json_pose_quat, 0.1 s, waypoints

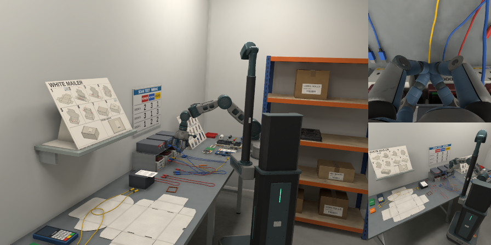R 343 512 95, 7 12 -99, -26 96 10, 4, tips 0 -12 154, 10 0 154, 0 11 154, -10 0 154. Base. Camera -1760 816 731, 97 -15 -20, -15 -99 3
{"arm": {"position": [0.343, 0.512, 0.095], "rotation": [0.042, -0.131, 0.989, 0.057], "gripper": 0.004, "thumb": [0.000, -0.012, 0.154], "index": [0.010, 0.000, 0.154], "middle": [0.000, 0.011, 0.154], "ring": [-0.010, 0.000, 0.154]}, "base": [0.000, 0.000, 0.000]}

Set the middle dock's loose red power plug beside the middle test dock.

{"arm": {"position": [0.312, 0.515, 0.166], "rotation": [0.063, -0.109, 0.989, 0.078], "gripper": 0.005, "thumb": [0.000, -0.012, 0.156], "middle": [0.000, 0.009, 0.155], "ring": [-0.009, 0.000, 0.154]}}
